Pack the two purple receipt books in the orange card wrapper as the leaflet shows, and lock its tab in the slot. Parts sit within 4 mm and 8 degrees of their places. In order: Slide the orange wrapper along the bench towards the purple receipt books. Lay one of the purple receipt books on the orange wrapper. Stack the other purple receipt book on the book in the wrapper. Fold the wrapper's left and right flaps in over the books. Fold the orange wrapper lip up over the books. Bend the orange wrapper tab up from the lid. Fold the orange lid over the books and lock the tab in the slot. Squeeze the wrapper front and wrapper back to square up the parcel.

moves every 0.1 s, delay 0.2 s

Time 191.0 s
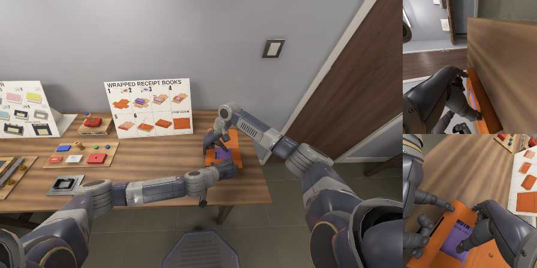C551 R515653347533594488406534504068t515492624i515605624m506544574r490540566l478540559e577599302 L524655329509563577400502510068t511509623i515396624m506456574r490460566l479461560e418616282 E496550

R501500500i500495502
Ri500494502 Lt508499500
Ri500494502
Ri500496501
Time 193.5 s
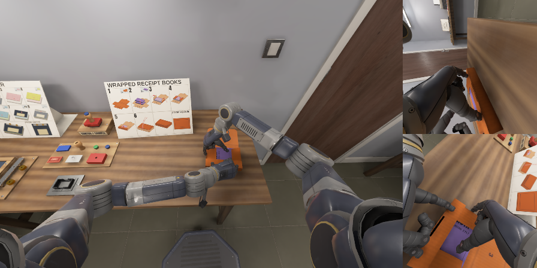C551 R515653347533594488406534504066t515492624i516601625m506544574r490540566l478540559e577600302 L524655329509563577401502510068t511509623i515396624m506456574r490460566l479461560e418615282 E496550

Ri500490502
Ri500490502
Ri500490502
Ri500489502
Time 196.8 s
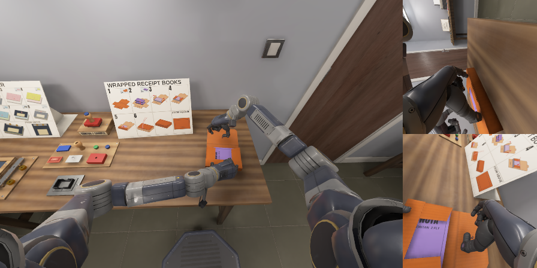C551 R520648370504599488412509547030t517517607i515580613m506544575r490540566l479540559e580600300 L524655329509563577401502510068t511510622i515396624m506456574r490460566l479461560e417615282 E496550

R512506526501516501500t500502500i500499499
R510508526501516500500t500503500i501495495m500500498r500501498l500500498
R510509525501517500500t500504500i500495498m500500497r500500497e494495507 Lt508498501
R510511524501517500500t500499500i500502500m500500501r500500501l500499501e494495507
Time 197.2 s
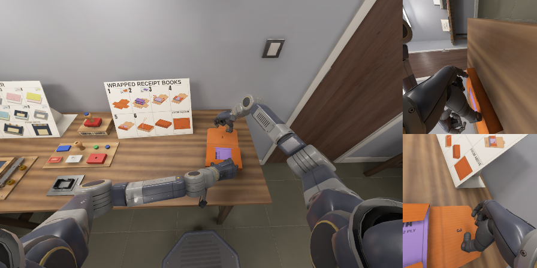C551 R527651382499599489427507568028t516518606i516578610m506544574r490540566l479540559e578600301 L524655329509563577401502510068t511510622i515397624m506456574r490460566l479461560e417615282 E496550

R510513523501517500500t500500499i500501500m500500501r500500501l500500501
R509515523501517500500t500496500i500501498m500500502r500500502l500500502
R508515521501516500500
R504510512500510499500
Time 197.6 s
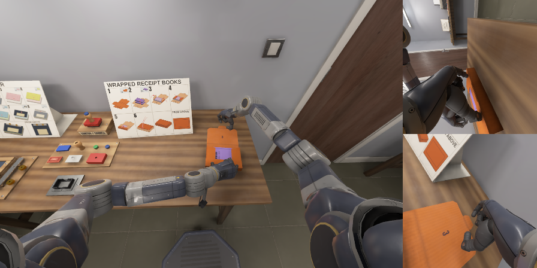C551 R531656393496599490447506584026t516520606i516577609m506544574r490540565l479539559e575598304 L524654329509563577401502510068t511510622i515397624m506456574r490460566l479461560e417615282 E496550

R501503504500503499500
Lt509499501
hold
hold
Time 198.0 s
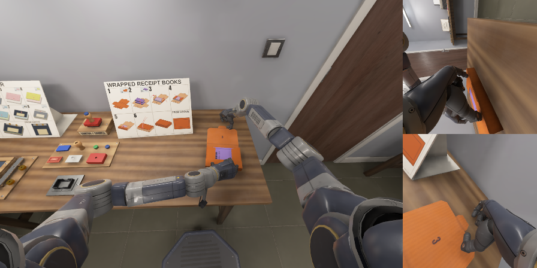C551 R533659398495599490457507590028t516517606i516576607m506544574r490540566l479539560e571597306 L524655329509563577401502510068t511510622i515397624m506456574r490460566l479461560e417615282 E496550

R500500499
hold
R500500499
hold
Lt509499500
hold
Lt509498500
Lt508499500
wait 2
Lt507498501
hold
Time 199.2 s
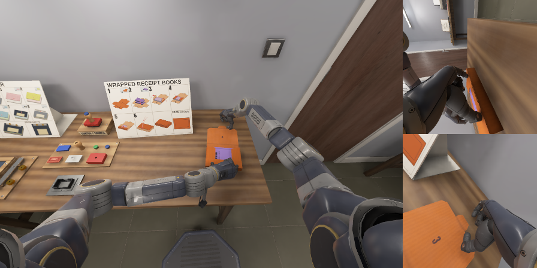C551 R533659397495599491457506590028t516517607i516576607m506544574r490540566l479539560e571597306 L524655329509563577401502510068t512510622i515397624m506456574r490460566l479461560e417615282 E496550

hold
hold
hold
hold
hold
hold
Lt508499501
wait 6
Lt508498500
hold
hold
Lt508498501
Lt507498501
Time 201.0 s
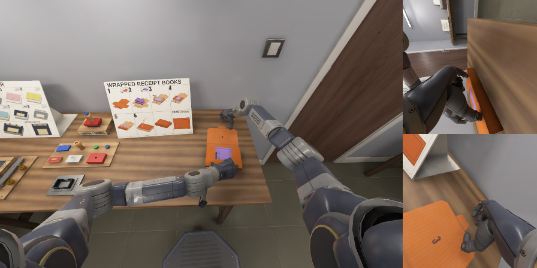C551 R533659397495599491457506590028t516517607i516576607m506544574r490540566l479539560e571597306 L524654329509563577401502510068t511510622i515397624m506456574r490460566l479461560e417615282 E496550

hold
hold
hold
hold
Lt508498501
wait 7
R500506499
R500511499
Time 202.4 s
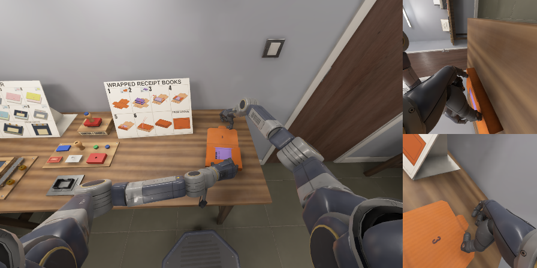C551 R533659397495599491457506590028t516517607i516576607m506544574r490540566l479539560e571597306 L524654329509563577401502510068t511510623i515397624m506456574r490460566l479461560e417615282 E496550

R500514498
R500513498
R501508499
hold
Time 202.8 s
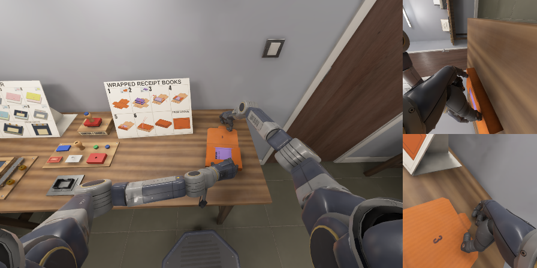C551 R533664397495599490457506590028t516517607i516576607m506544574r490540566l479539560e570598306 L524654329509563577401502510068t511509623i515397624m506456574r490460566l479461560e417615282 E496550

hold
R500501499i500501501
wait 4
R500501496500500500500
R499501494
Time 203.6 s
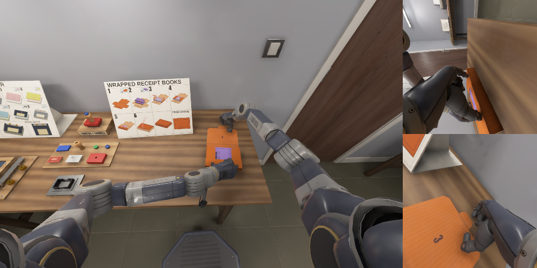C551 R533665397495599491457506590028t516517607i516576607m506544574r490540566l479539560e569599306 L524655329509563577401502510068t512509623i515397624m506456574r490460566l479461560e417615282 E496550

R499502492
R499501492500500500500
R500501494503500502500
R500500497507501503500
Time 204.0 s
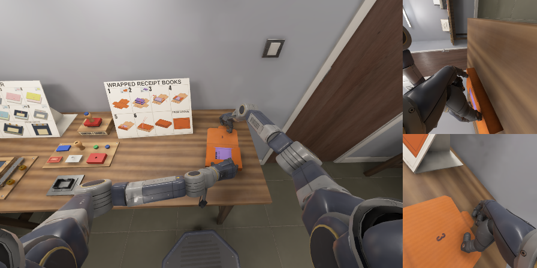C551 R533665395495599491457506590028t516517607i516577607m506544574r490540566l479539560e571601304 L524655329509563577401502510068t512509623i515397624m506456574r490460566l479461560e417615282 E496550

R500499498508501504500i500500501
R499498498507500504500i500499500 Lt508499500
R499498498506500503500t500502500 Lt509499500
R499498498505501502500t500504500i500496499m500500497r500500498l500500498e506505492
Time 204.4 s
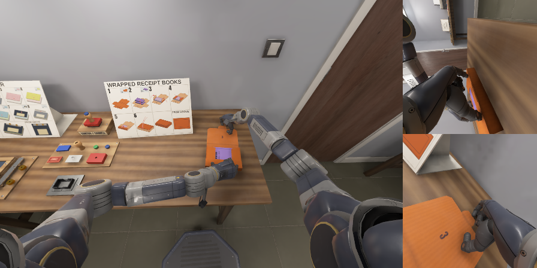C551 R533664394491600500458497591028t516517606i516578608m506544574r490540566l479539560e575605299 L524654329509563577401502510068t512509623i515397624m506456574r490460566l479461560e417615282 E496550

R499498497504501502500r500500497 Lt508499500
R499497497503500502500m500500497l501500497
R499497495i501496498m500500497r500500497
R499497494t500496500i500499499m500500503r500500502l500500502
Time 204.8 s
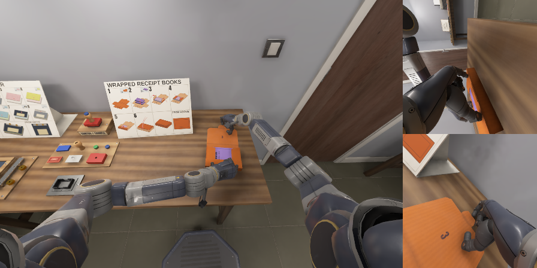C551 R532664394488599507459488590026t516520606i516578608m506544572r490540564l479539558e578608295 L524655329509563577401502510068t512510622i515397624m506456574r490460566l479461560e417615282 E496550

R499498494r500500502l500500502
R499499494500500500500i500499500r500501503
R499499494r500500502l500500501
R499500493
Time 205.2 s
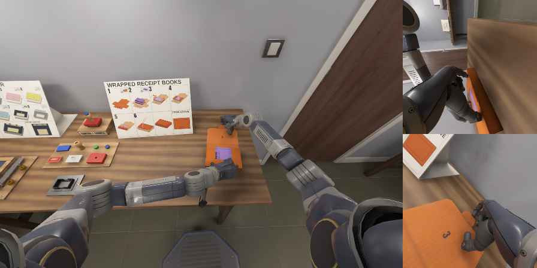C551 R532662392486599509459486590027t516519606i516578608m506543573r490540565l479539559e579609293 L524655329509563577401502510068t512510622i515397624m506456574r490460566l479461560e417615282 E496550

R499500493498499499500i500497499
R499501492496499498500
R500503493494499497500i500497500
R500503494492499496500
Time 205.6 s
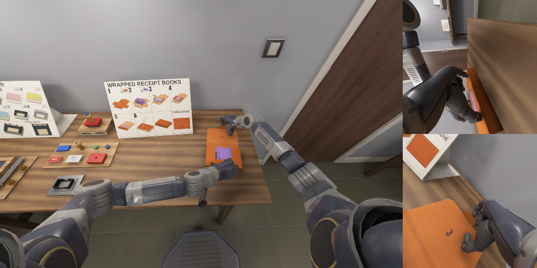C551 R532661390487599508459487590029t516517606i516578607m506544574r491540566l479539560e580610291 L524655329509563577401502510068t512510622i515397624m506456574r490460566l479461560e417615282 E496550

R500503495493499497500
R499503495495500498500
R499505495496500498500
R500506497496499498500
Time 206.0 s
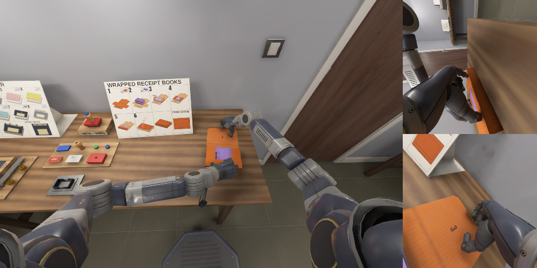C551 R532662387491600499457497590028t516517606i516575607m506544574r490540566l479539560e580608294 L524655329509563577401502510068t512510622i515397624m506456574r490460566l479461560e417615282 E496550

Ri500500501
R500501499499500499500
R500501499i500501501
hold
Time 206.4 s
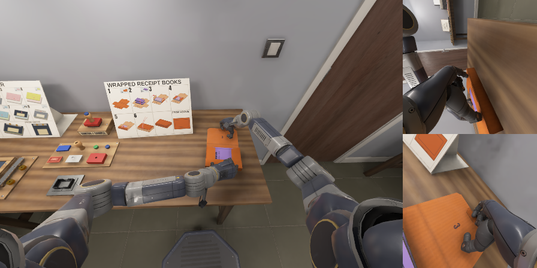C551 R532664386493600493457503590027t516517606i516575607m506544574r490540566l479539560e579607295 L524655329509563577401502510068t512510622i515397624m506456574r490460566l479461560e417615282 E496550

Ri500501501
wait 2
Ri499502501
hold
R500501500500500500500
R500499502503500501500
R500495505506501503500
R501492509506501503500
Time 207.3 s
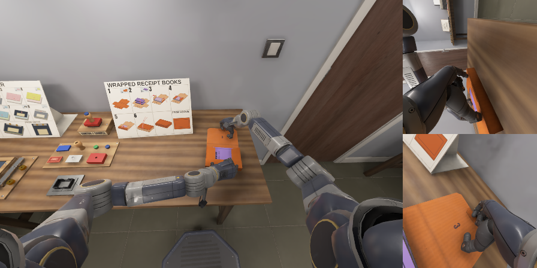C551 R532664386494600494457503590028t516517606i516576607m506544574r490540566l479539560e579607295 L524655329509563577401502510068t512510622i515397624m506456574r490460566l479461560e417615283 E496550

R503492511504500502500
R509496511500500500500
R516499510497500499500i500499499
R523502506495499497500
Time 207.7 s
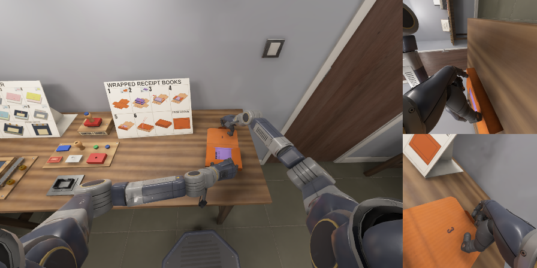C551 R533661390490600501458495590029t516517606i516577608m506544574r490540566l479539560e579608294 L524655329509563577401502510068t512510622i515397624m506456574r490460566l479461560e417615282 E496550

R526505501493499497500e502487509
R520507499495500498500
R510509498497500498500
R503508497 Lt508498501
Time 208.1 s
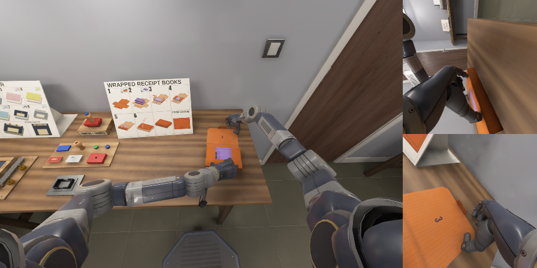C551 R543663392494600492457504590028t516517606i516576607m506544574r490540566l479539560e579603298 L524655329509563577401502510068t512510622i515397624m506456574r490460566l479461560e417615282 E496550

Lt509498501
hold
Ri500500501
Lt509499501
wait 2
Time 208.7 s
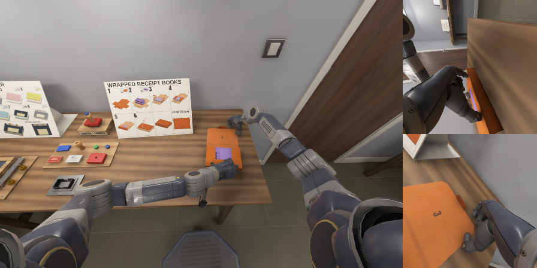C551 R544665391495599491457506590028t516517606i516576607m506544574r490540566l479539560e579603299 L524655329509563577401502510068t512510622i515397624m506456574r490460566l479461560e417615282 E496550

hold
hold
hold
hold
hold
hold
Ri499501501
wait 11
Ri499501502
hold
hold
R499502497
R499502494
R499503492i500501500 Lt508499500
R499502492
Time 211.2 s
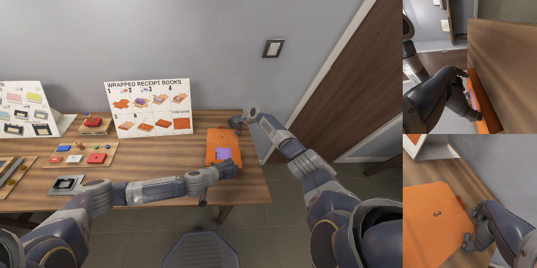C551 R544665391495599491457506590028t516517606i516577608m506544574r490540566l479539560e579603299 L524655329509563577401502510068t512510623i515397624m506456574r490460566l479461560e417615283 E496550

R499499494
R500495497i500499500
R500492499
R500489499 Lt508498501
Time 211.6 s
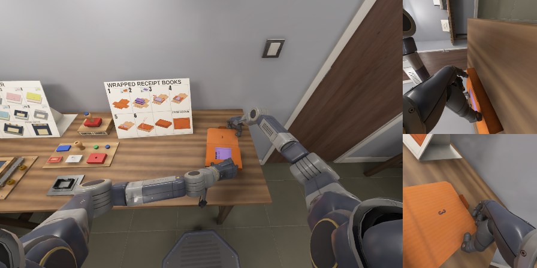C551 R544664388495599491457506590029t516517606i516578608m506544574r490540566l479539560e581604296 L524655329509563577401502510068t512510622i515397624m506456574r490460566l479461560e417615283 E496550

R499486497
R499482496i500498499
R499477492
R499473488501500501500
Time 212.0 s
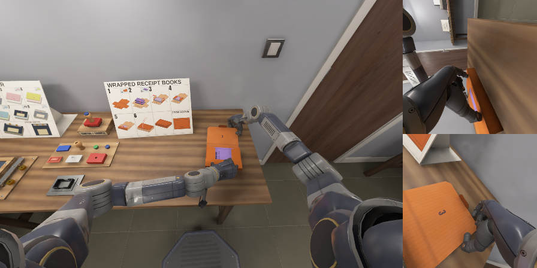C551 R544660387495599491457506590029t516517606i516578608m506544574r490540566l479539560e583603296 L524655329509563577401502510068t512510622i515397624m506456574r490460566l479461560e417615282 E496550

R498472483502500501500i500496499e516499489
R498473478501499501500i501495499e517499487
R498477475500497501500
R498482474499495500500i501494499
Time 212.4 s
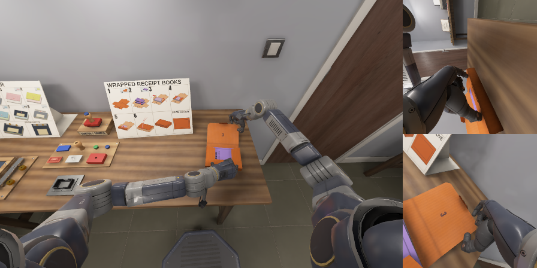C551 R544649383494600493457504590030t516517606i516580608m506544574r490540566l479539560e588603292 L524655329509563577401502510068t512510622i515397624m506456574r490460566l479461560e417615282 E496550

R499487475499491500500
R501491476498487501500i500495499
R503494479497485502500i500496500
R503495484497483501500i500501501
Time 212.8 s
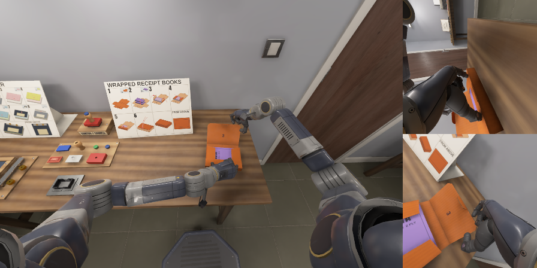C551 R543639373494600494451503587028t516517606i516576607m506544574r490540566l479539560e593603287 L524655329509563577401502510068t512510622i515397624m506456574r490460566l479461560e417615283 E496550

R503497488496482501500i499503501
R503498491495482501500
R502499494495482501500i500502500e499487513
R502500496496482500500
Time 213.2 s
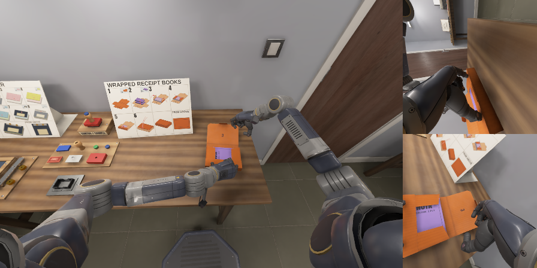C551 R544637365495599488431505572027t516517606i516574607m506544574r490540566l479539560e595602286 L524655329509563577401502510068t512510622i515397624m506456574r490460566l479461560e417615283 E496550

R502504499497483500500
R502510500497484501500
R501521501498486501500
R501532502498490501500
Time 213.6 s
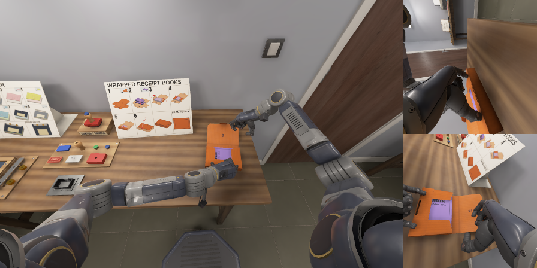C551 R545638363498598481414508551028t516517606i516576607m506544574r490540566l479539560e594598291 L524655329509563577401502510068t512510622i515397624m506456574r490460566l479461560e417615283 E496550

R500541503499494500500
R500544503
R500539501e491507503
R500529500500500500500e493504502
